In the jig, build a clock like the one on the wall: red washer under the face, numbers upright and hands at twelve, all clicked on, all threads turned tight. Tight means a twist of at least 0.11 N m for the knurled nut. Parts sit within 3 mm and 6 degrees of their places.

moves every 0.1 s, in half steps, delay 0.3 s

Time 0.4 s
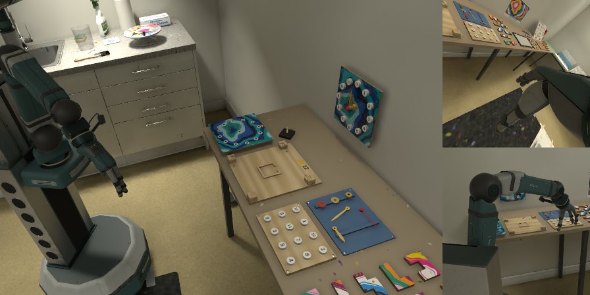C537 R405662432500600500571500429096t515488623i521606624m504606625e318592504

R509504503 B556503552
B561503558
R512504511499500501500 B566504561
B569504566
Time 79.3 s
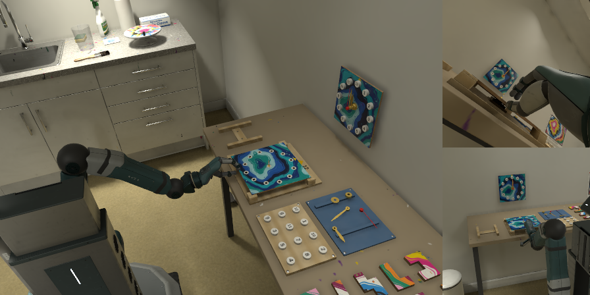C537 R494704485586546522544411511011t516531623i521556624m506558624e371653450

R478468488495502523500
R473468485494502524500i500501500
R477476487495502523500
R483482489496502519500
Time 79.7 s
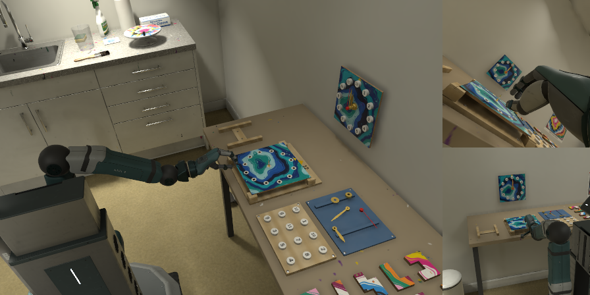C537 R491695484578559519557419514014t516532624i521561625m505561625e358651447

R491492495
hold
hold
R500502500
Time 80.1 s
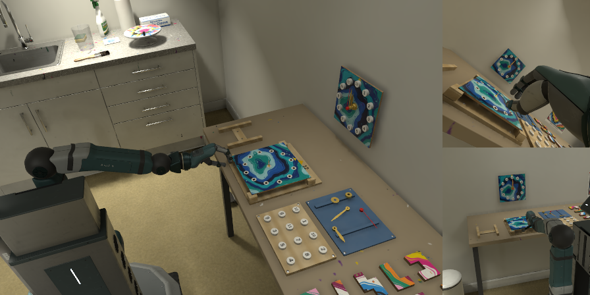C537 R486690481569570517569429516014t516532624i521561625m505561625e349651444

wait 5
Rt499499500i500502501
Rt499490502i500513503m500494494
Rt499474503i497529503m501482476
Rt500463500i495538499m501484461
Rt501465497i495531496m501491462
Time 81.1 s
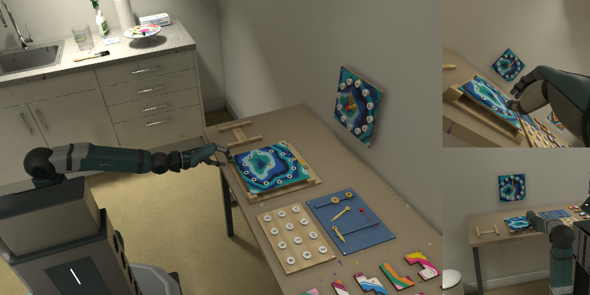C537 R486690481569571517569429516015t515531624i521563626m505561625e348651444

Rm501499473
hold
Rm500500493
Rm500500497
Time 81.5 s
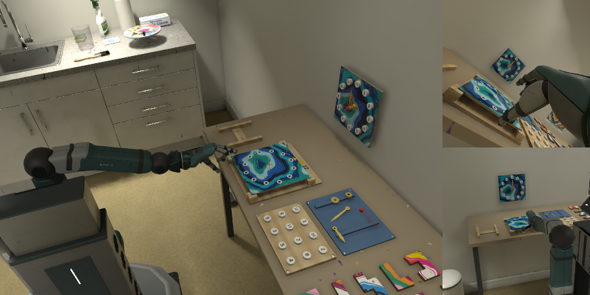C537 R486690481569571517569429516063t515494625i516601625m506544584e348651444

Ri500501500
hold
R500494500e499492499
R500482500e499480499
R500472500e499468499
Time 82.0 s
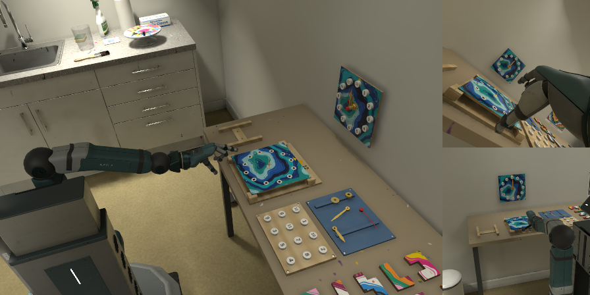C537 R486690481569571517569429516072t516488623i516606624m506544574e348651444

R500464500e497462500
R500454500e496460499
R500452500e496460499
R499458501e497460500
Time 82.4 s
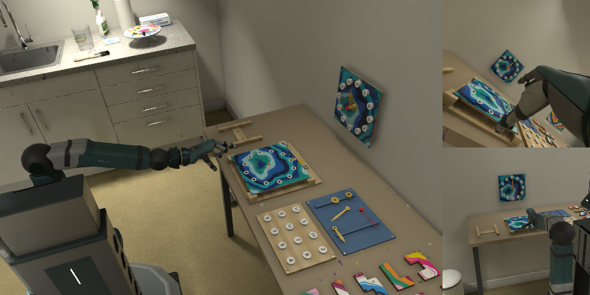C537 R486685481569570517569429516072t516488623i516605624m506544574e348647444

R500462500e499460499
R500462500e499460499
R500464500e500460500
R500464500e500458500
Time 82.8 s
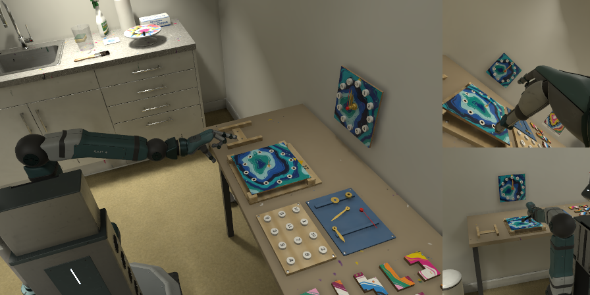C537 R486675481569571517569429516072t516488623i516605624m506544574e348638444

R500462500e500458500
R500460500e499458499
R500460500e499458499
R500460500e499458499
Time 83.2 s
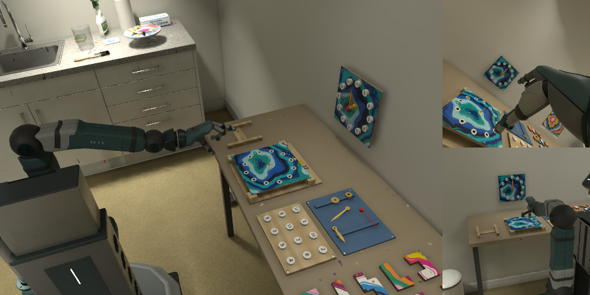C537 R486666481569570517569429516072t516488623i516605624m506544574e348630444

R500462500e499458499
R499460501e499458499
R500460500e499458499
R500462500e500458500
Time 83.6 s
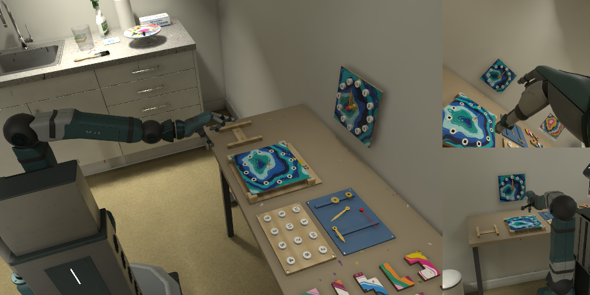C537 R486657481569571517569429516072t516488623i516605624m506544574e348620444

R501468501e500458500
R501476501e503460500
R500488500e500476500
hold
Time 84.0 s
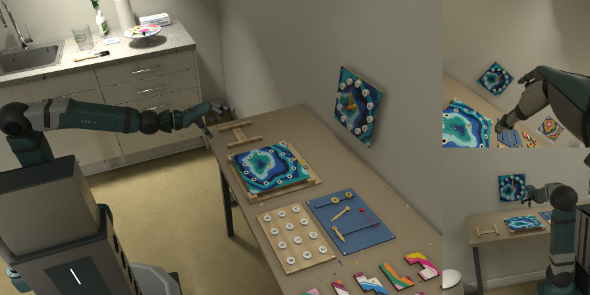C537 R486648481569570517569429516072t516488623i516605624m506544574e348611444

hold
hold
hold
hold
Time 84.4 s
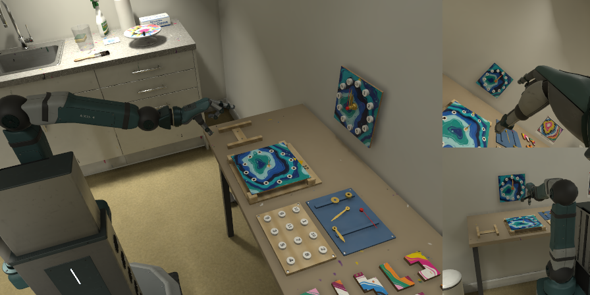C537 R486645481569571517569429516072t516488623i516605624m506544574e349606444

R508518518497496506500t499515501i499488501
R518534539496494513500t500516500
R529550557495490520500t500515499i500488501
R532560568495488523500t500510493i500488490
R532566574494488524500t500512486i500487485
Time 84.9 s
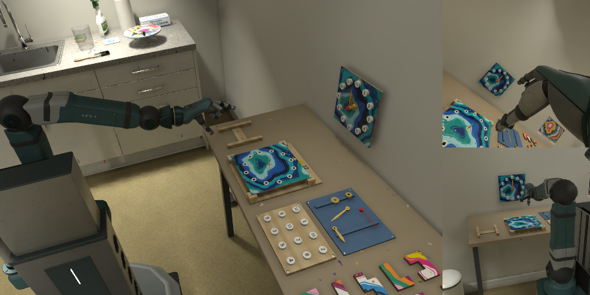C537 R487648483567573517570431518061t515495624i515599625m506544574e350606445

R534566578492488526500t500510485i501488483
R534564578491488524500t501511488i502491490
R534566578491488524500t500503498i501497499
R534566578491490524500t500511498i501490498m500500497
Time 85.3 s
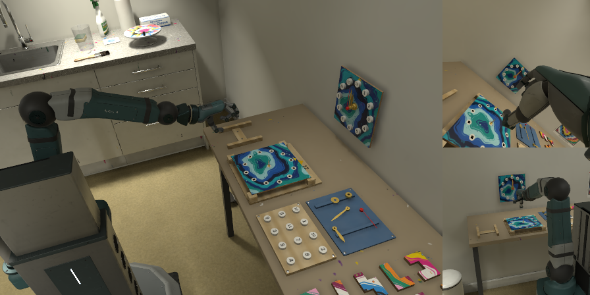C537 R494661498551584518579446527035t516512615i515581614m506544574e363607449

R535566577489490523500t500503499i500498499m501500500
R534568578489490523500t501510495i502489495m500500499
R534568578489490523500t501498499i500502500m500500502
R534566578489492523500
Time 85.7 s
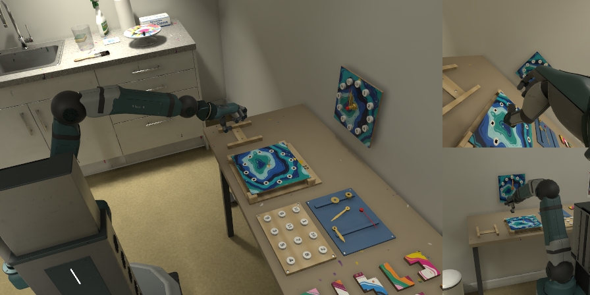C537 R501675514533593515586464537021t516521608i517572608m506544573e380612457

R534566578489492523500
R534566575489492520500
R532562571491492519500
R525548556492494514500
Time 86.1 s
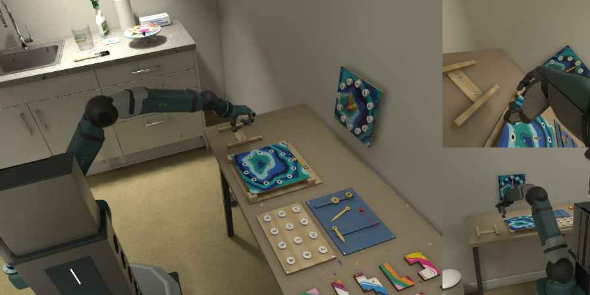C537 R508689530515599508588483545020t517522606i517571607m506544574e397624468

R517532540493496510500
R508514521
R502506507
hold
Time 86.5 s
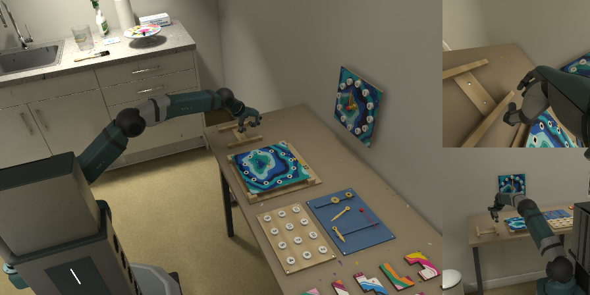C537 R513701543501600500586499550022t517521607i517572608m506544574e412643480

R500500500500500500500
R500502500
hold
B499500501
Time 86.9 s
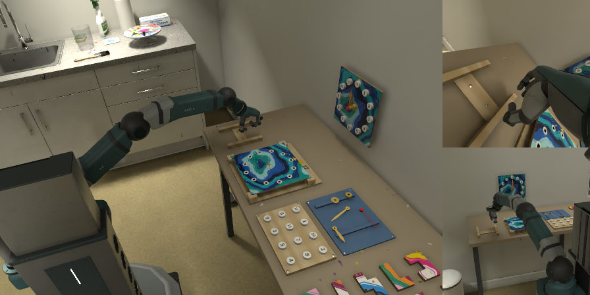C537 R514702545500600500586500551022t517521607i517572608m506544574e414648482

B495500507
B487500519
R500500500 B477499534
R499500501 B468499547
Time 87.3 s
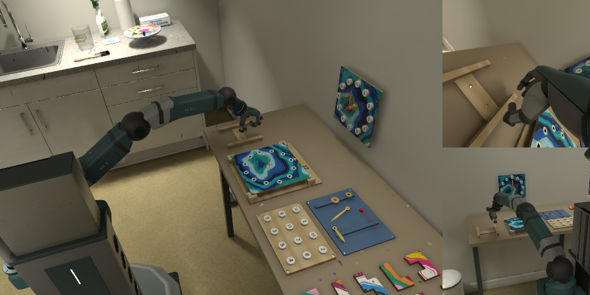C537 R513703545500600500586500551022t517521607i517572608m506544574e414648482

B460498556
R499502499 B454497564
B450497571
R499502501 B448497573
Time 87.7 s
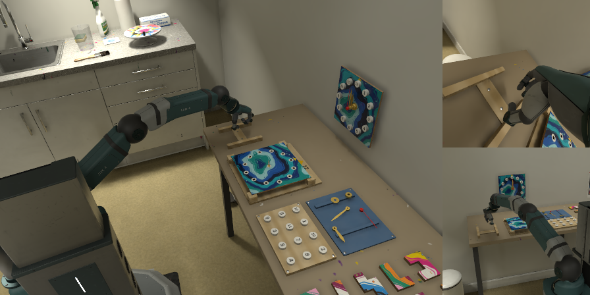C537 R503702552500600500580500560022t517521607i517572608m506544574e412648479

B448496574
B449496574
B452497568
B457497558
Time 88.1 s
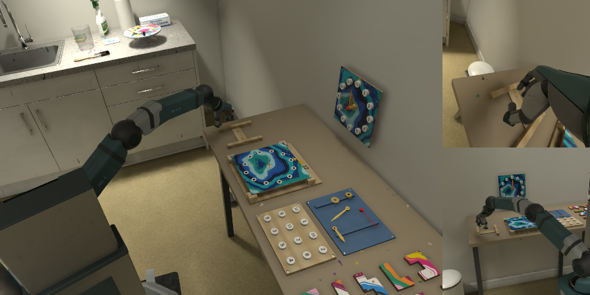C537 R483702561500600500565500576022t517521607i517572608m506544574e409648470

R500502500 B464498550
B472499539
R497502497 B481499526
R484496496 B491499514
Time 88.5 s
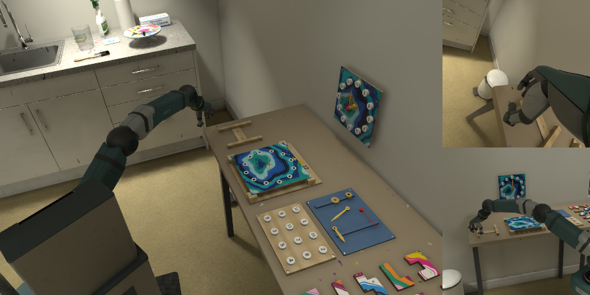C537 R462702565500600500549500587022t517521607i517572608m506544574e408648462

R466484493 B495499499
B490500486
B478500471
R493512507 B467501456
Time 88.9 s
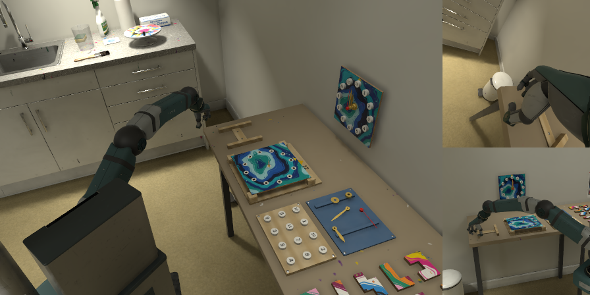C537 R460704565498600500543501590022t517521607i517572608m506544574e408645455

R502514507 B458502443
B450503433
R499504501500502500500 B444503427
B442504424
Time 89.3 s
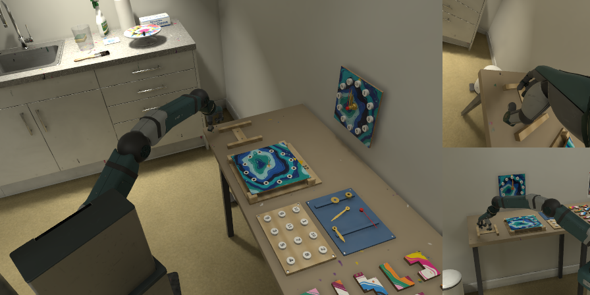C537 R482702550500600500551500586022t517521607i517572608m506544574e420646449

R472490501 B442504423
B445504427
B449503433
B455503441
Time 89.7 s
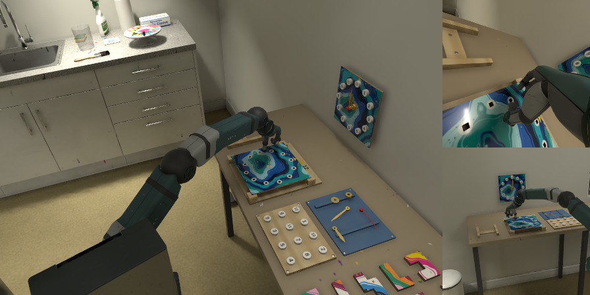C537 R538704508498600500569501572022t517521607i517572608m506544574e449645424

B463502452
R475500518 B473502465
B484501480
R479502519
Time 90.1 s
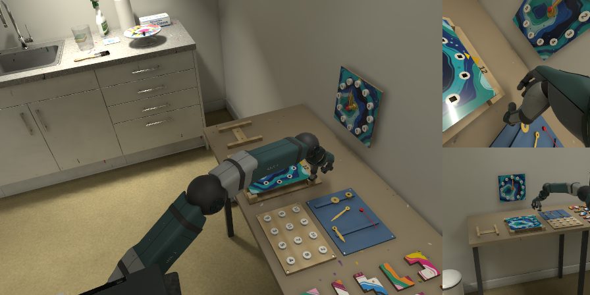C537 R572702462499600501581500558022t517521607i517572608m506544574e471643395

R482498516
R484500515
hold
hold
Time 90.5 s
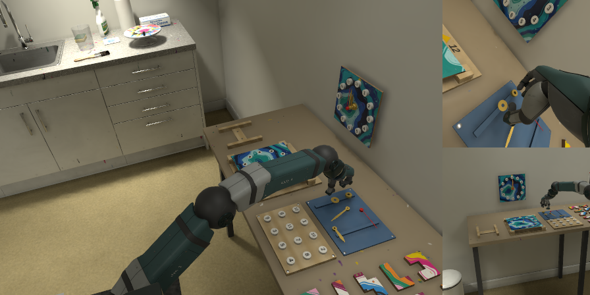C537 R580702449499600501584500554022t517521607i517572608m506544574e478643383

R481502515497498497500 B500500500
R479502516496496496500
hold
hold
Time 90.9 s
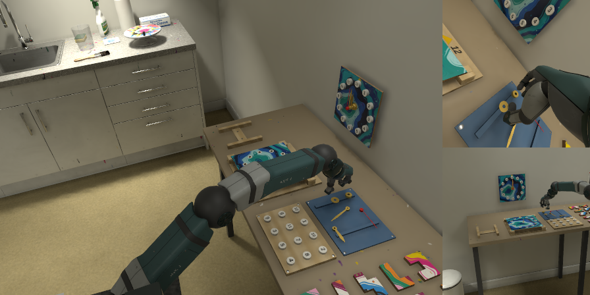C537 R580702450499600501584500554022t517521607i517572608m506544574e477643384

hold
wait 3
R482530508t500501500
R482556502
R485562502499502499500
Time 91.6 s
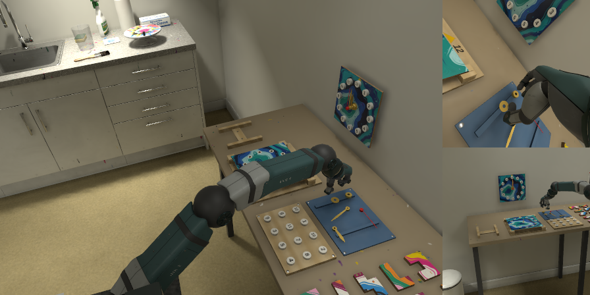C537 R579702450500600500583500556022t517521607i517572608m506544574e477642384

R485554508
R485532510499502499500
R485512513
hold
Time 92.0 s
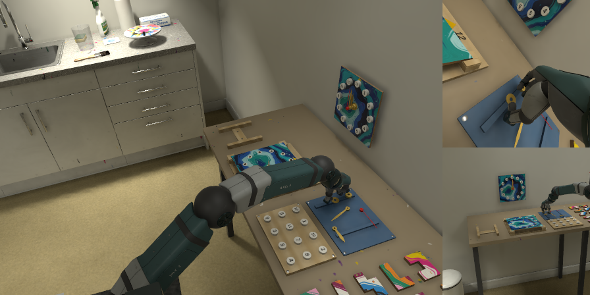C537 R579713448500600499583500555021t517522607i517572608m506544574e477642383

Ri500499500
Rt500504500i500495500
hold
Rt500504500i500495500
Rt500503500i500495500
